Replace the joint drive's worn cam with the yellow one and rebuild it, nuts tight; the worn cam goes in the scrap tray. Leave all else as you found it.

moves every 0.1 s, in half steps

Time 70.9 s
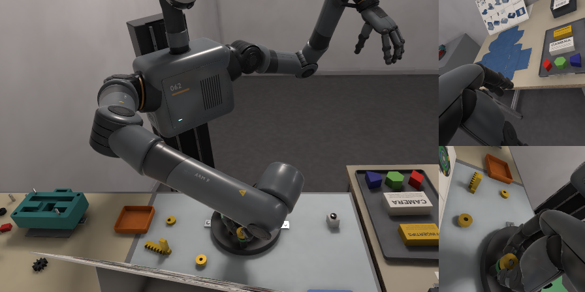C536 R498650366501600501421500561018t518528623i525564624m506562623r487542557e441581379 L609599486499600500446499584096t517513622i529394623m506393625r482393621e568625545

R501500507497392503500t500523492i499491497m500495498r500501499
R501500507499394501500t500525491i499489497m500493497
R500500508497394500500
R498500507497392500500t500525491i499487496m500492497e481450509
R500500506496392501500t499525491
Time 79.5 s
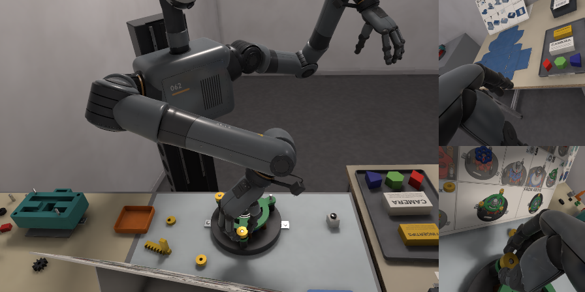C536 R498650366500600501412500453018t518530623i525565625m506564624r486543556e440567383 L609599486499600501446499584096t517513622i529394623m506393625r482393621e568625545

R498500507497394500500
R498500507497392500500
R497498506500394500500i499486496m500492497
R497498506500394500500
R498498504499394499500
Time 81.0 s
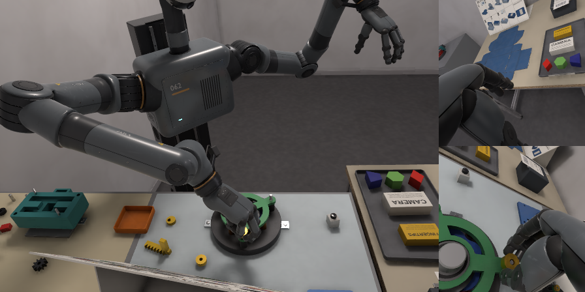C536 R498650367500600500585500448018t515530623i525564625m506565624r486543556e395566385 L609598486499600500446499584096t517513622i529394623m506393625r482393621e568625545

R500498500500502500500t502515496i499491497m500494498
Rt501506499i500497499m500498499
R500498503500504500500t500499500i500501500m500501500
R500498503500510500500t500499500i500501500m500501500
R500498503500522500500t500498500i500502500m500502500
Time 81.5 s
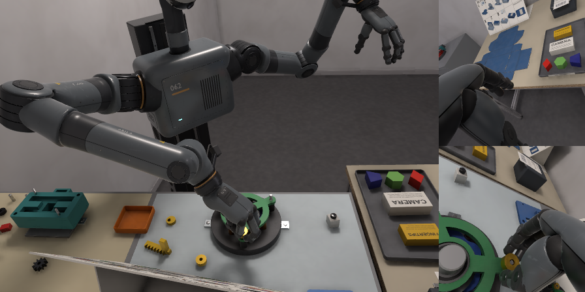C536 R498650367500600500583500444021t515528623i525566625m506566624r486543556e396565385 L609598486499600500446499584096t517513622i529394623m506393625r482393621e568625545

R500500503501536501500t500498500i500502500m500502500
R500500503501562501500t501495500i501505500m500505500r500500501e536492491
R501500501501586501500t501494500i501507500m500506500r500499505
R501500499500600500500m500506500
R501500499500606500500i500502500m500502500r500499505
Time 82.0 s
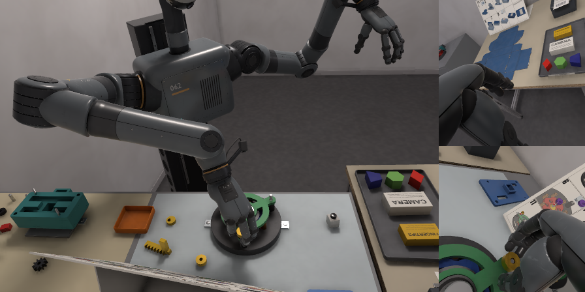C536 R498649367500600501534501406035t516522623i526573625m506574625r487542560e408563382 L609598486499600500446499584096t517513622i529394623m506393625r482393621e568625545

R500502500500608500500t501498501m500499500r500499505
R501502501501606501500r500499505e599506495
R499502501501606501500e595506502
R499500501501608501500
R500502500501606501500r500500501
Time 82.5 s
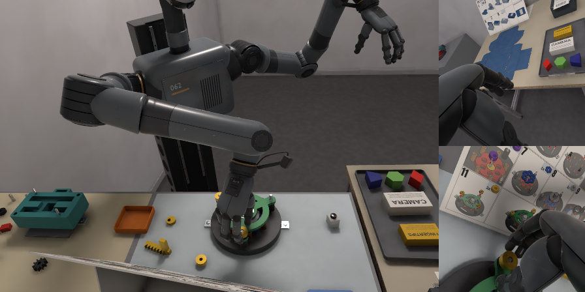C536 R498649367501600500440500420036t517520624i526573625m506573625r487541566e432565382 L609598486499600500446499584096t517513622i529394623m506393625r482393621e568625545

R500502500503604500500e558534501
R499502499503606500500
R499502499503606500500e535534500
R500502500503606500500
R500500500501604499500
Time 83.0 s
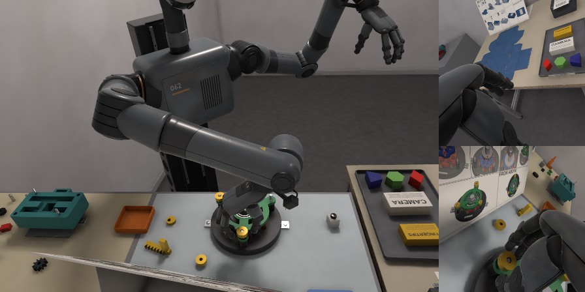C536 R498649367500600500400500507036t517520624i526573625m506573625r487541567e443574381 L609599486499600500446499584096t517513622i529394623m506393625r482393621e568625545

R499500499501604499500
R497500497501606499500
R497502497501606499500e467524485
R499500499501606499500
R499500499501606499500
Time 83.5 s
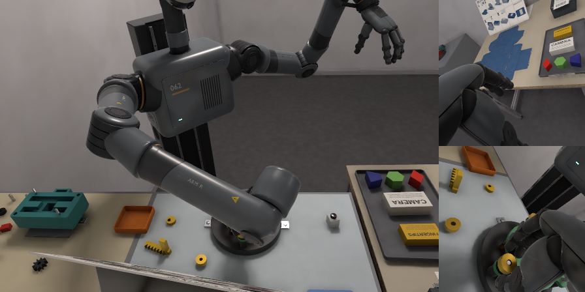C536 R498649367500600500451500587036t517520624i526573625m506573625r487541567e436582378 L609598486499600500446499584096t517513622i529394623m506393625r482393621e568625545

R497500500501604499500
R497500500500606497500
R499498499502600496500
R499498499502566496500
R500500500500526497500
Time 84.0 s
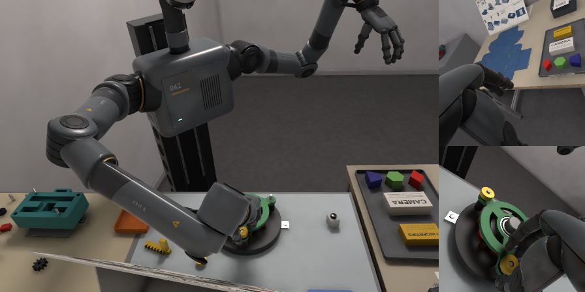C536 R498649367500600500534500594036t517520624i526573625m506573625r487541567e416583376 L608598486499600500446499584096t517513622i529394623m506393625r482393621e568625545

R501500501
hold
Rt500503500i500498500m500498500
R499500499t500506500i500495500m500495500
R497500497500498500500t500506500
